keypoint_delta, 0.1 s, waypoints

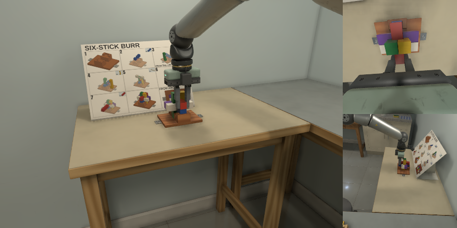R 31 262 758, 0 100 0, 95 0 31, 22. Camera 335, -1 37 93, 100 3 0

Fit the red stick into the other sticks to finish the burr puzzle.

R500499502509501504490501498
